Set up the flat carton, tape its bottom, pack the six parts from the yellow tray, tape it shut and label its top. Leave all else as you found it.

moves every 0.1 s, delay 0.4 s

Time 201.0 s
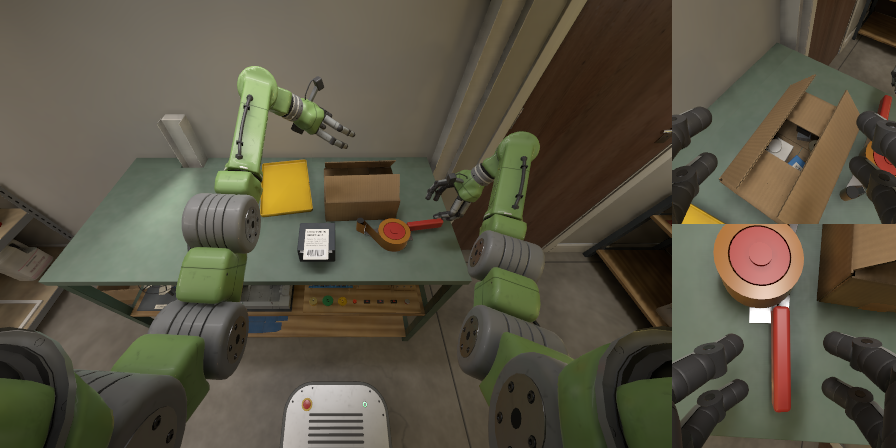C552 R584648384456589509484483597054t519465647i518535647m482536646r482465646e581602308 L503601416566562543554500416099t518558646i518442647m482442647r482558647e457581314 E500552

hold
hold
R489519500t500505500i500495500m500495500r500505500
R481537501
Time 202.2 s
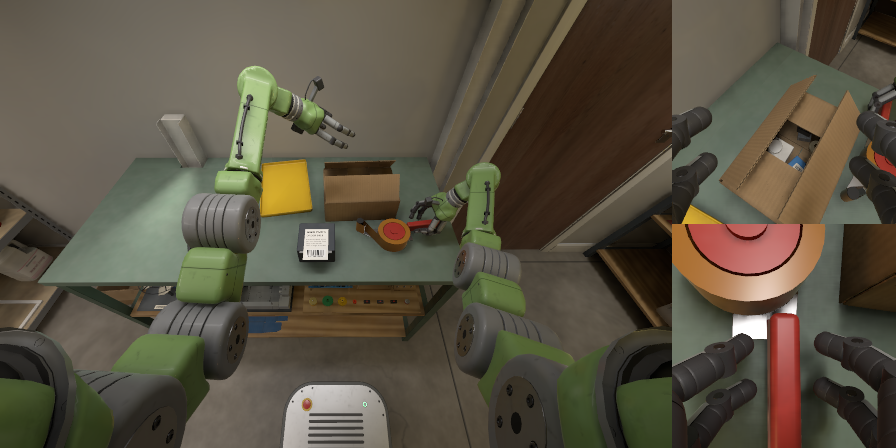C552 R576674385456589508484483597039t519473647i518528647m482529647r482472646e576612307 L503601416566562543554500416099t518558646i518442647m482442647r482558647e457581313 E500552

Rt500505500i500495500m500495500r500504500
Rt500505500i500495500m500495500r500504500
Rt500503500i500498500m500495500r500499500
Rt500500499i500500499m500495500
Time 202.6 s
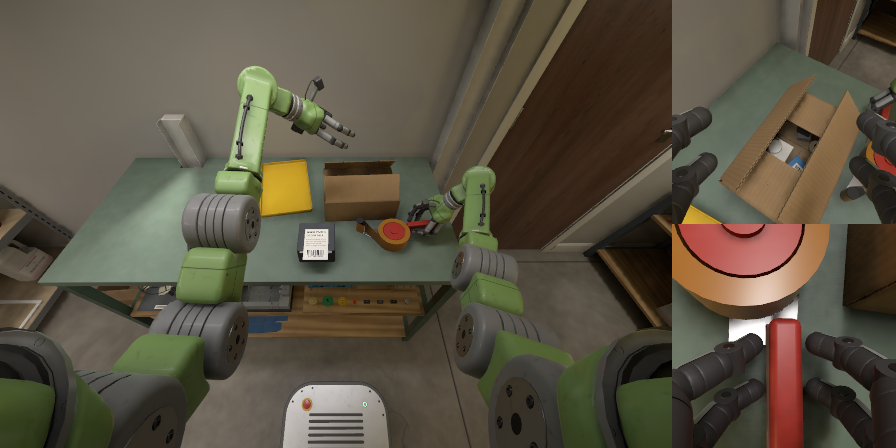C552 R575675386456589509484483597027t519479647i518522647m482523646r482477646e576613307 L503601416566562543554500416099t518558646i518442647m482442647r482558647e457581314 E500552

Rt500502499i500498499m500499500r500501500
Rt500512496i500485495m500488495r500515495
Rt500521491i500472488m500476488r500528488
R499496498t500526487i500464481m500467481r500535482 L500500498
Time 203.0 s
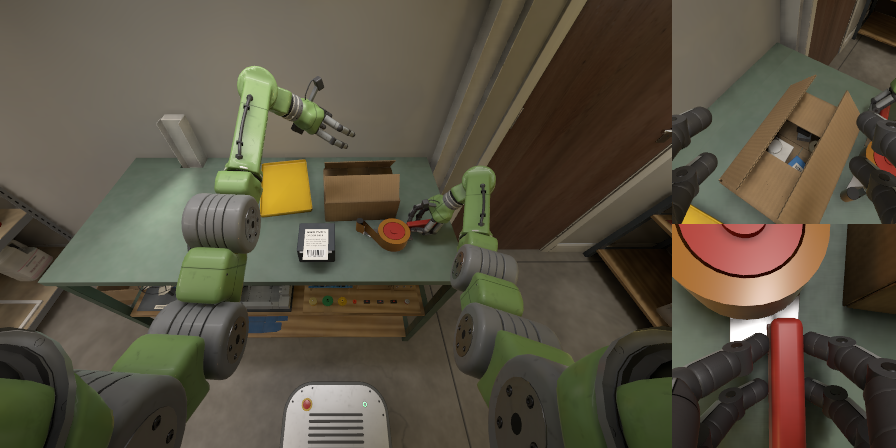C552 R575675386456589509484483597020t519484647i518519647m482517647r482480647e576613307 L503601416566562543554500416099t518558646i518442647m482442647r482558647e457581314 E500552

R499482498r500533483e500497502 L503503496500501500500e502506502
R499466499501500499500e500496502 L506506494e503512502
R501452500503499498500m500469483r500532484 L508508493500502500500
R505443501506496497500 L509510494
